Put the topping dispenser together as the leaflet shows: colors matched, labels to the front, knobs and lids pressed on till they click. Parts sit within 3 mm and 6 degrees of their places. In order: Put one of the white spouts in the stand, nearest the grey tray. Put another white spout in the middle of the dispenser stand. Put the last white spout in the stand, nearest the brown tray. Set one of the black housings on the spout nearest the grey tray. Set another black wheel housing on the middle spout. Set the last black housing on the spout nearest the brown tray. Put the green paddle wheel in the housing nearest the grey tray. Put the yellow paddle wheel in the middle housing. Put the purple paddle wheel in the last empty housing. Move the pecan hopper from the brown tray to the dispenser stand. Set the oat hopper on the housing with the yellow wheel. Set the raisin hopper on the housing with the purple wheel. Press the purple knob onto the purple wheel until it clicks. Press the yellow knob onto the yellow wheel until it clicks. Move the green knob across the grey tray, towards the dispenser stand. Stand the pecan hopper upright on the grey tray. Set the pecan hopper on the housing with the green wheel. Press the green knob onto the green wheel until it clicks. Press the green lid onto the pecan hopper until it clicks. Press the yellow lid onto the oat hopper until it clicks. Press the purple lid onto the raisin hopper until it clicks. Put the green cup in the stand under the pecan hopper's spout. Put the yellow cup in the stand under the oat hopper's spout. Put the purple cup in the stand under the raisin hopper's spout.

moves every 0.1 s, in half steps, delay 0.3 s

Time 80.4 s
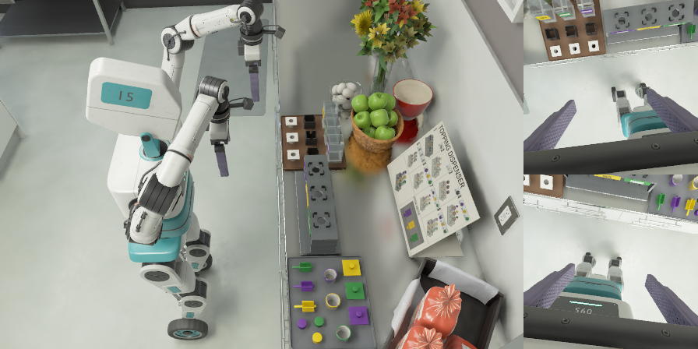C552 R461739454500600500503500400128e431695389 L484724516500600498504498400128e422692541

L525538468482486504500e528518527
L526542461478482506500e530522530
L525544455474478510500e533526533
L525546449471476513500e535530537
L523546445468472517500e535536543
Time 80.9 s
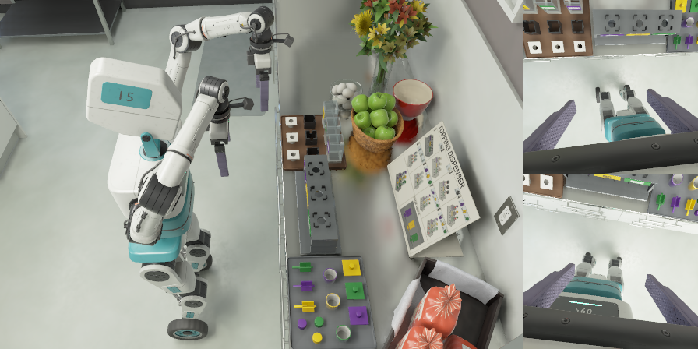C552 R461739454500600500503500400128e431695389 L490734508497598483516484403128e429696547

L520542440464466521500e535542548
L519536436461462525500e534548548
L516528435459460530500e533554551
L514518436458456537500e532562554
L514506436456454543500e527566554
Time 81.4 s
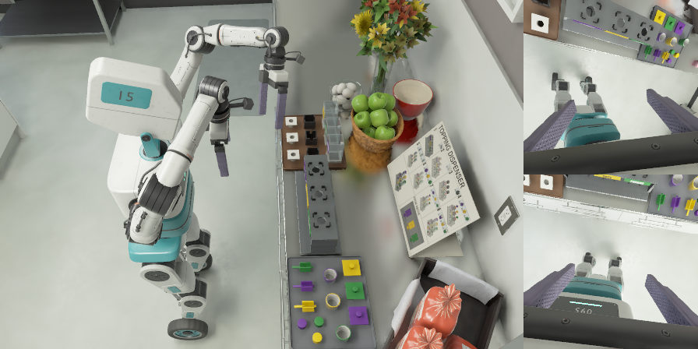C552 R461739454500600500503500400128e431695389 L496745492489587451548461421128e438707558

L516492440452452549500e523572553
L518472443447450558500e517578556
L525452449443450566500e512582554
L532430459438450571500e508582549
L539414471434454572500e502580543
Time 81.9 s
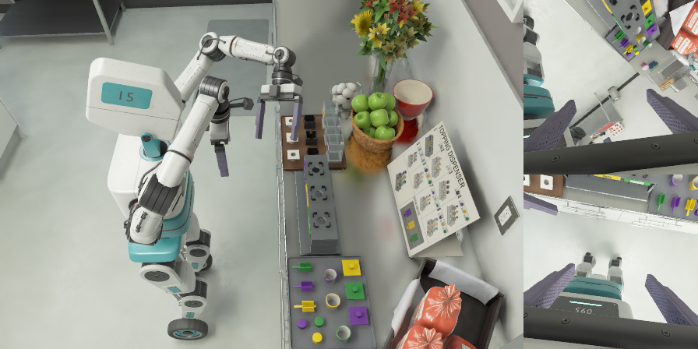C552 R461739454500600500503500400128e431695389 L500745475489551415590469470128e445725573

L546404490434460571500e499576536
L553404509433464569500e498572529
L558410526435468568500e496564524
L562424544436470567500e494560520
L563440559439472568500e490560520
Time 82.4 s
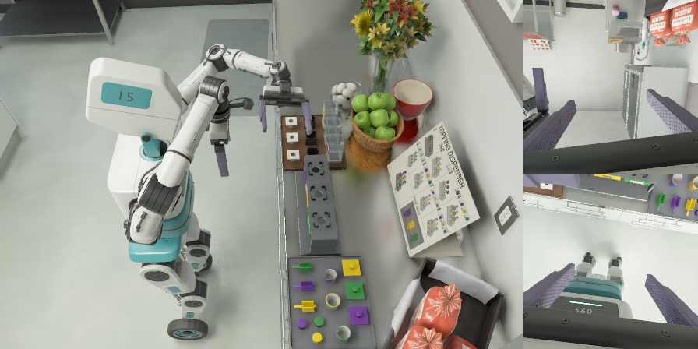C552 R461739454500600500503500400128e431695389 L512722470514493401594532511128e446746583

L564460572439474568500
L564484581442476569500
L558508586444478570500
L550526589447480567500
L544546590449480566500
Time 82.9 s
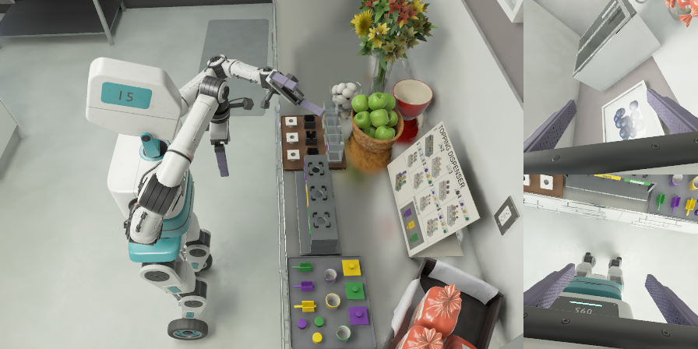C552 R461739454500600500503500400128e431695389 L529709487554463424551586495128e443760588

L534562588452480567500
L523578587453480566500e475534512
L514590586457478564500e473536513
L504600584459478563500e472530511
L493606580459478563500e466524516
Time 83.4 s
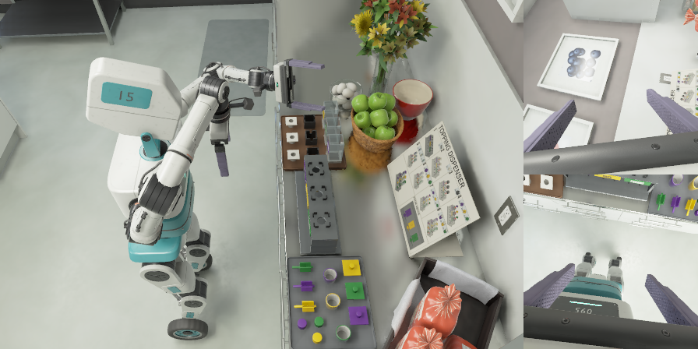C552 R461739454500600500503500400128e431695389 L539723511586480453496589455128e437772592

L481610577461478562500e465518514
L471610575463476559500e466514512
L463606568466474555500e463508515
L455600560470476554500e465504514
L448590555473476550500e471502509
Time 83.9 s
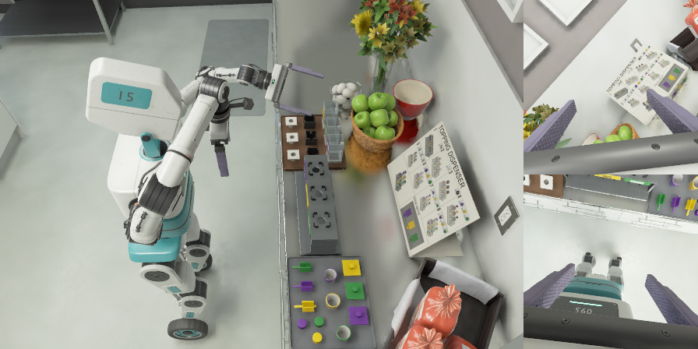C552 R461739454500600500503500400128e431695389 L536752533594520473466552422128e427778596

L447580547477476546500e470500512
L448570540479478541500e474496510
L450558534484482536500e477498508
L455546526488484530500e483498506
L463534520491486524500e490498502
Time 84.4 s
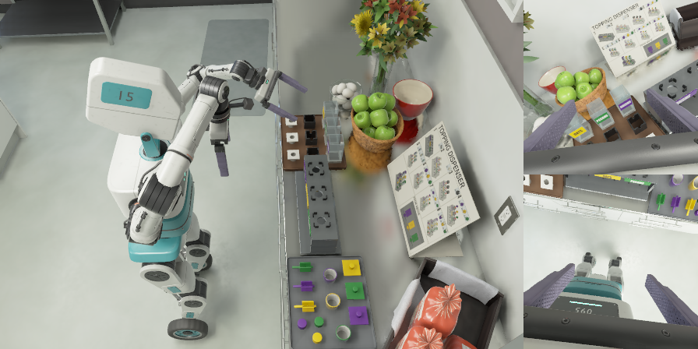C552 R461739454500600500503500400128e431695389 L522776547582554483471514405128e417778600

L471524513493490519500e491498504
L480516509494494511500e496498500
L489508505498498505500e499502498
L498504501
L500502500
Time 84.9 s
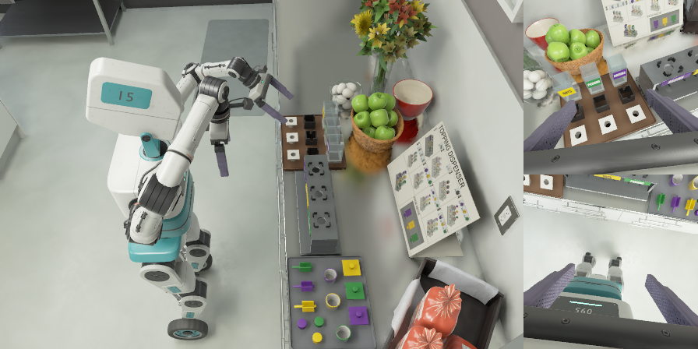C552 R461739454500600500503500400128e431695389 L512784552571569486480500402128e414777601

hold
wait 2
R500502504503502501500
R497504512506504504500
R492508521510506507500
R488512532513508509500
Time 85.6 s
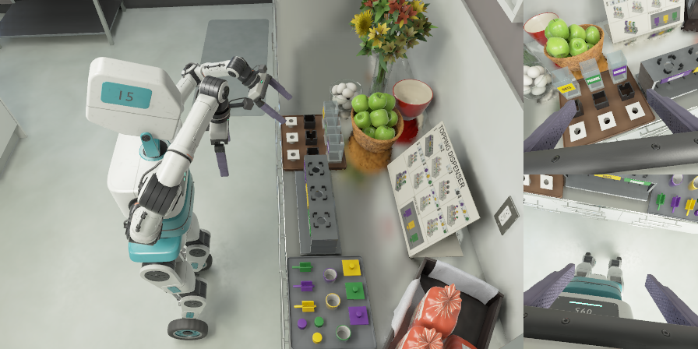C552 R461739454500600500502500400128e431695389 L512785552571569486480500402128e413777601

R484514541519512513500e522516490
R479512550524516518500e528520485
R474510558526520523500e531522486
R467504566529524529500e533524485
R461498569529530535500e535528480
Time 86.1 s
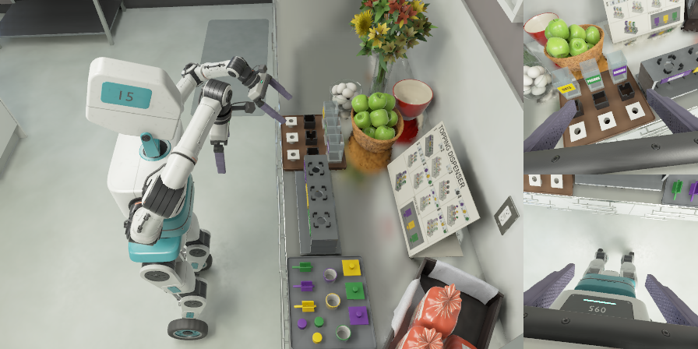C552 R458742462492599514493513401128e435698387 L512785552571569486480500402128e413778601

R458486570531534543500e538532478
R454474572533536551500e539538475
R456460571531538558500e541544474
R459444568529542568500e540548473
R466428560526544579500e540552473
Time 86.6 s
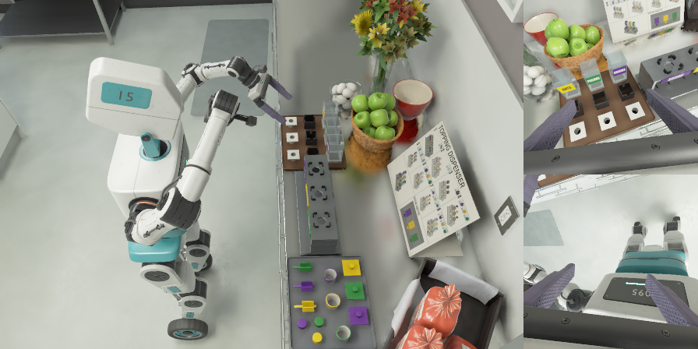C552 R447741481469584545459531414128e445706382 L512785552571569486480500402128e413778601

R477414550522542589500e539558471
R494404538519540597500e537564470
R511398524516538605500e533568467
R531396510513534613500e530572464
R553402495509528619500e526576466
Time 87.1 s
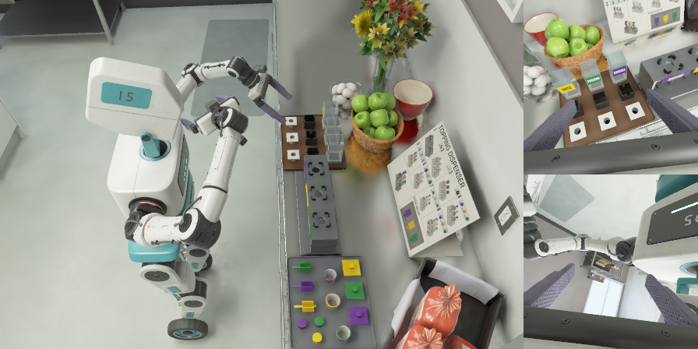C552 R438722497449538577416500445128e455720375 L512785552571569486480500402128e413778601

R575414481507522625500e520578467
R594430470507516629500e514580465
R609452460506512632500e508580465
R621478452507508634500e502582466
R635504444511508634500
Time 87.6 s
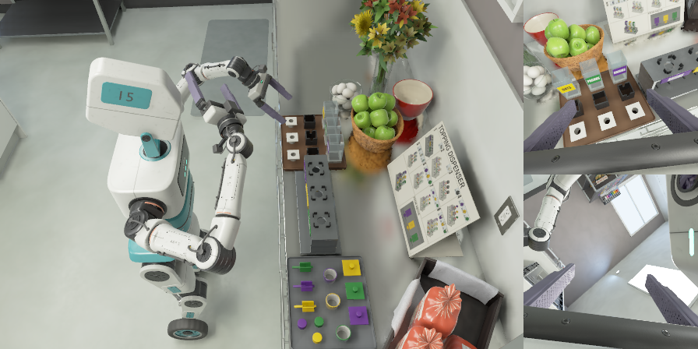C552 R452696497466479592453420464128e461740365 L512785552571569486480500402128e413778601

R650530428515514627500
R660554408517524613500
R662572387515536594500
R656590370510544579500e455560455
R637608359505546568500e449554457
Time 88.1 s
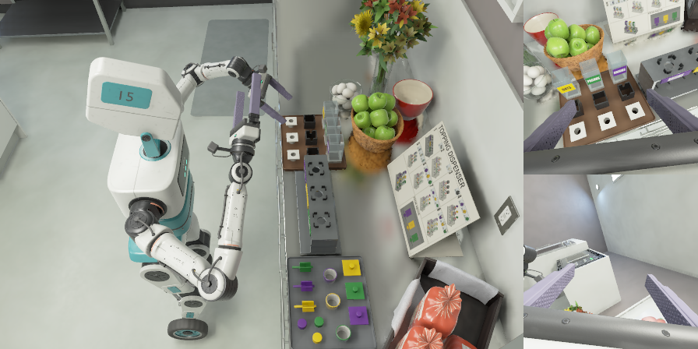C552 R489696480522458588555431454128e458761354 L512785552571569486480500402128e413778601

R611622356498546563500e450548464
R584632357495544560500e446538464
R556636364492540559500e447526467
R529634372490536555500e449520471 Le502498499
R509628381489532552500e451512474
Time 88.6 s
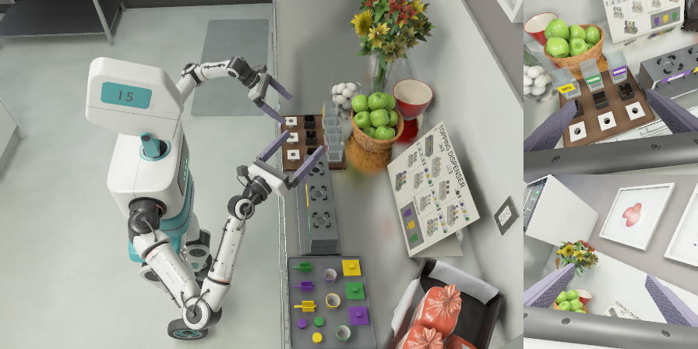C552 R525725443575489565563480425128e444775343 L512785552571569486480500402128e413778601

R491618391490530549500e454506477
R477606403488526545500e460504481
R468594413488522541500e464502484
R462580423488520536500e467498487
R461568434488518532500e473496488
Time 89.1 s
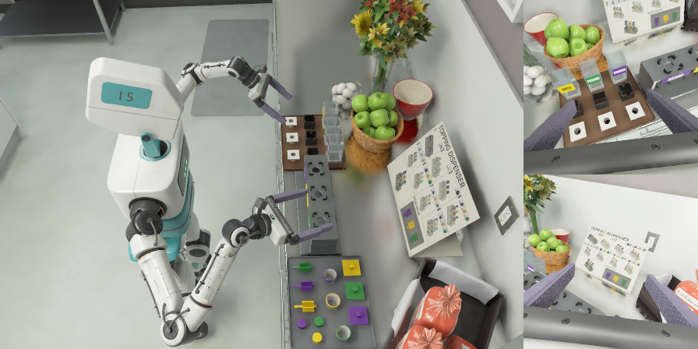C552 R529761411585534539542500409128e430779336 L512785552571569486480500402128e413777601

R461556445488514527500e481494493
R465544454490510522500e481496493
R471532465493508519500e487496495
R477524475493506514500e495496498
R486516484495504509500e497498499
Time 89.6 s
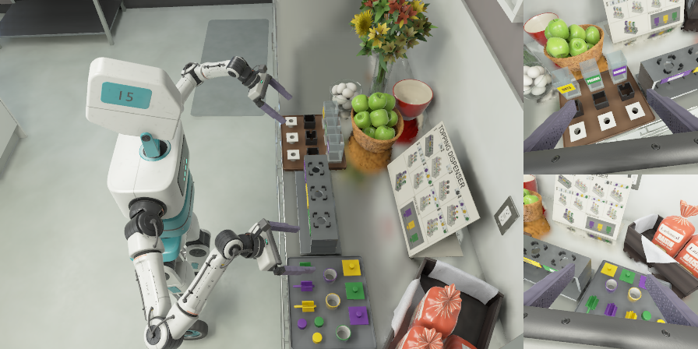C552 R518780392575562521526501403128e421777332 L512785552571569486480500402128e413777601

R492508493
hold
hold
hold
hold
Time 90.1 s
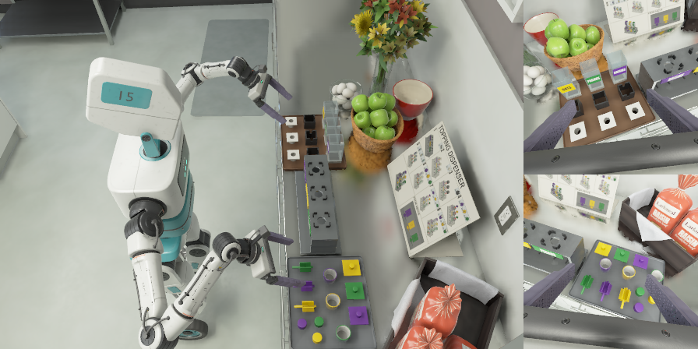C552 R514785387570569516522500402128e420776332 L512785552571569486480500402128e413777601

L503514492500496504460
L505532482501492506460
L509554472502490508460
L511574462501488513500
L513586452500486513500
L514590449501486513460
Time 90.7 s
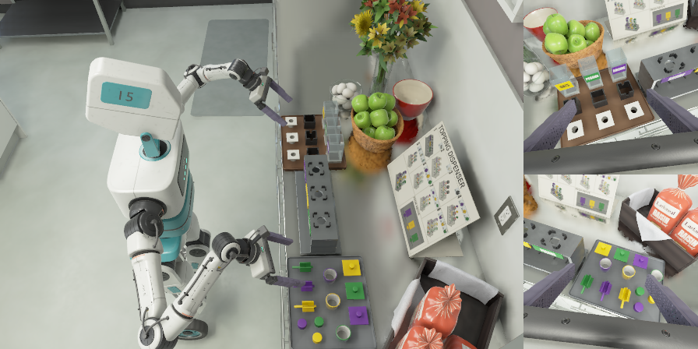C552 R514785387570569516522500402128e420777332 L513790550569572489484500401128e419781599

L514586454501486513481
L510574460501486513500
L506552471501490511500
L503530483501494506500
L501514493
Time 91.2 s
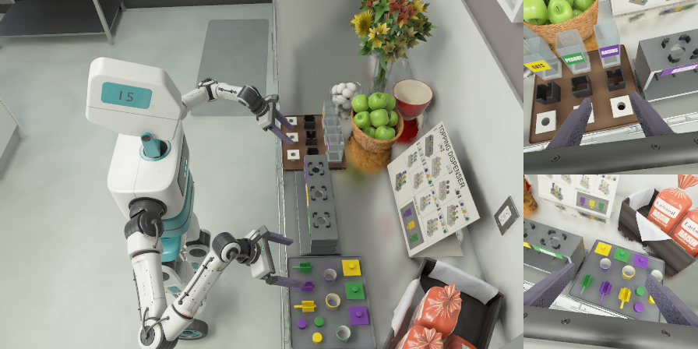C552 R514785387570569516522500402128e420777332 L516813537561580498497499400070e433794588

L500504500501498502500
hold
hold
L502512499
L504524500499502498500
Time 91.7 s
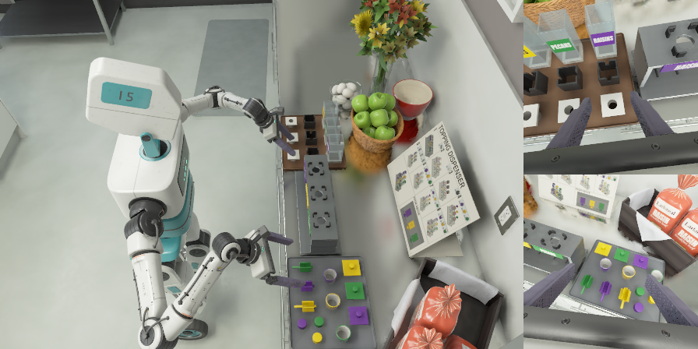C552 R514785387570569516522500402128e420777332 L517819534557582502502500400070e436796585

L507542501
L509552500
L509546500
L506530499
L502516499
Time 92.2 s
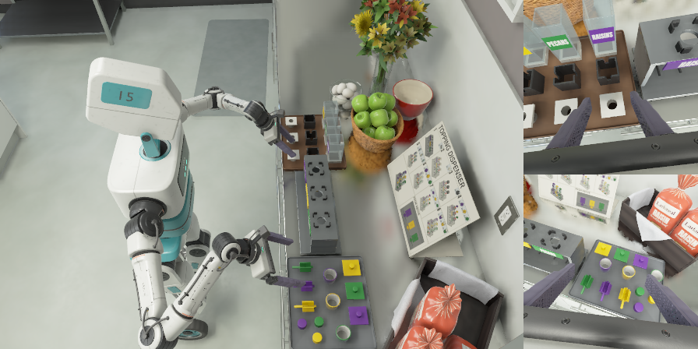C552 R514785387570569516522500402128e420776332 L518826534557582501501500400070e433799585

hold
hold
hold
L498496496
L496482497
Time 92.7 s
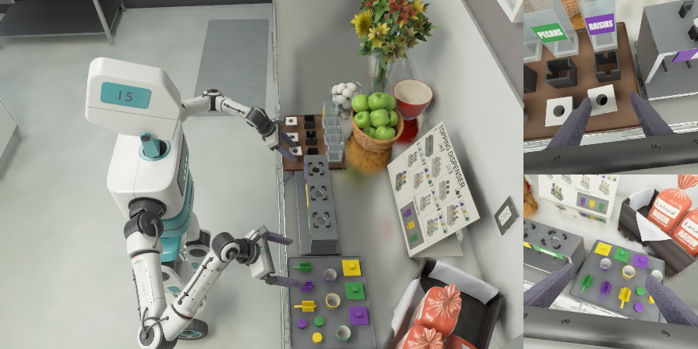C552 R514785387570569516522500402128e420776332 L519830534558582502502501400071e432800585

L496458500
L491444500
L491452500
L494470501
L496486502
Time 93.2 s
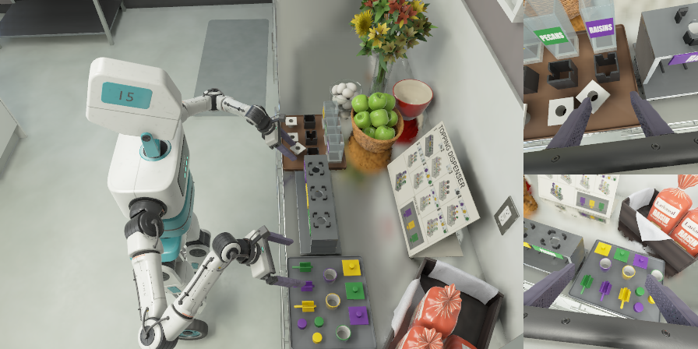C552 R514785387570569516522500402128e420777332 L518824534558582501501500400070e434798585

hold
hold
hold
L503500501500506500500
L505502506500512500500
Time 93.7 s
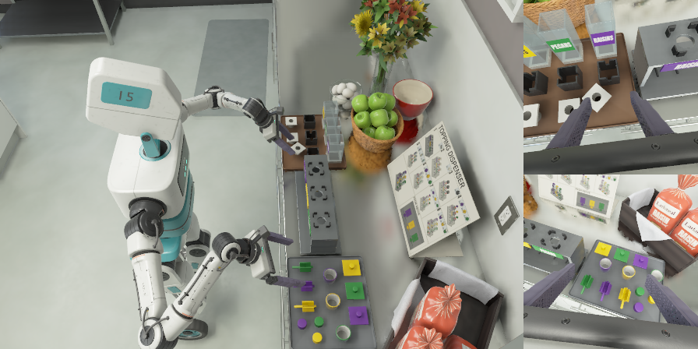C552 R514785387570569516522500402128e420776332 L517819534557582501501500400070e435796586

L508504512498522501500
L510504517498532501500
L512498521500536500500
L512496521500538500500
L512500521500540500500
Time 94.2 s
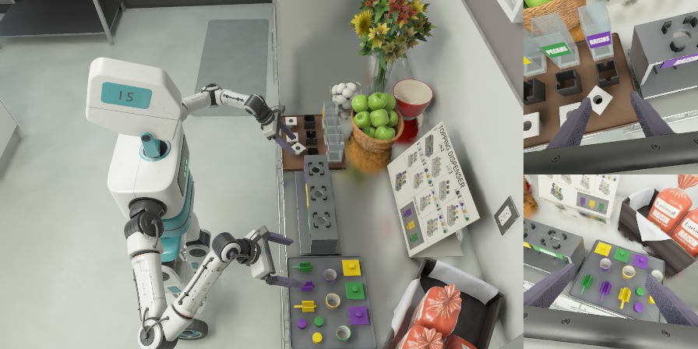C552 R514785387570569516522500403128e420776332 L519819537556582491485499401070e430794589

L511504519499540498500
L512510516499538498500
L510514513502538499500
L508518507502538499500
L507522501500536500500
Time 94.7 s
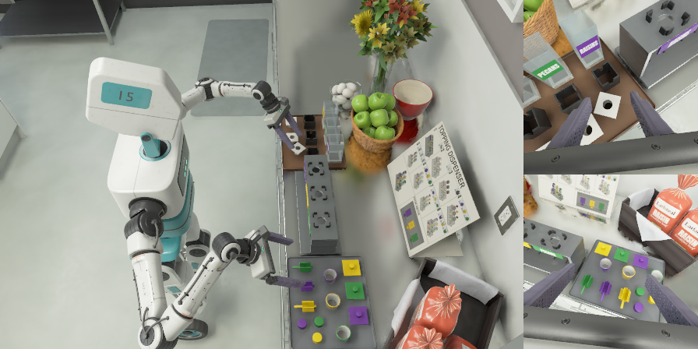C552 R514785387570569516522500402128e420776332 L522820542549582471450499413070e425791593

L505528497500528500500
L503530496502520499500
L502534495502510499500
L504532494
L504520498
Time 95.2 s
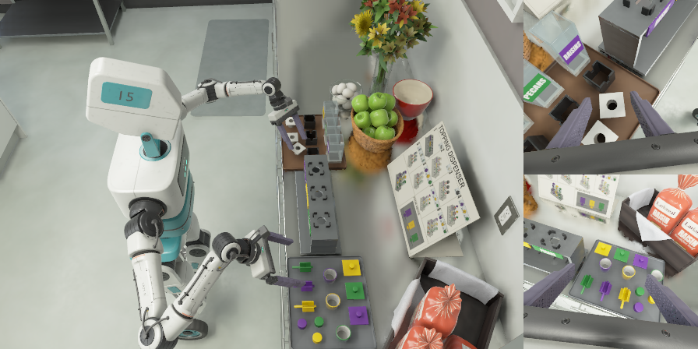C552 R514785387570569516522500402128e420776332 L523827542539582458427500432070e428793591

L502508499
hold
hold
L500500500500500500460
L498500501500500500460
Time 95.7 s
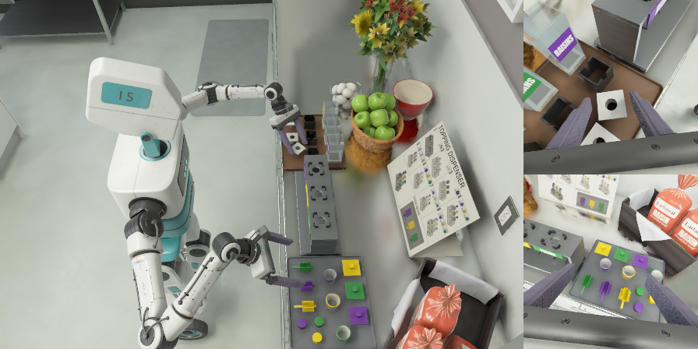C552 R514785387570569516522500402128e420776332 L524831542539582458426500432070e428795590

L498500501500500500460
L500498500
L500498500500500500460
L500500500500500500460
L500500500500500500490
L501500502500500500490
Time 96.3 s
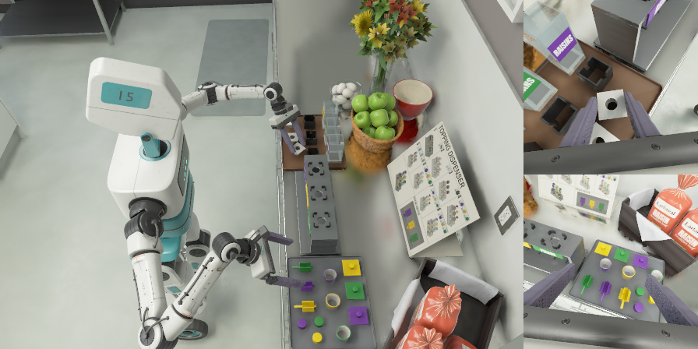C552 R514785387570569516522500402128e420777332 L524831542539582458426500432048e428795590

L501500502500500500490
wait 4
L499486498500498500500
L496468495500496500500
L490454483500490500500
L485444467500484500500
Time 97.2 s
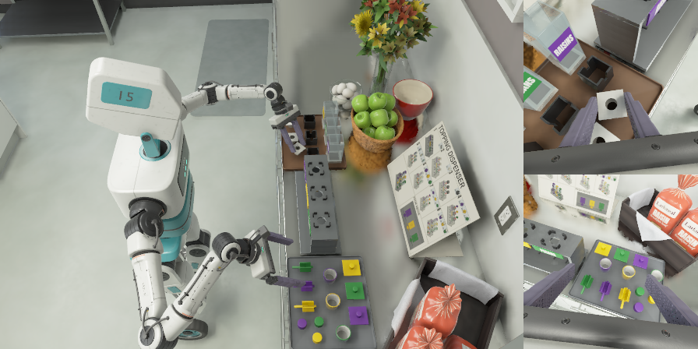C552 R514785387570569516522500402128e420777332 L524831542539582458426500432048e428794590

L483438449500482500500
L485436434498482501500
L489438424498482501500
L493440415498482501500
L501448407500482500500
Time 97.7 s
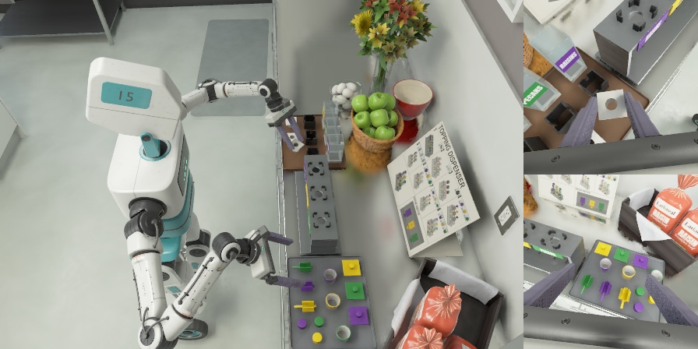C552 R514785387570569516522500402128e420777332 L521816533544582463436500423048e431791590

L507454402500482500500
L514462398498482501500
L519470399498482501500
L523476399500482500500
L525478398499482498500
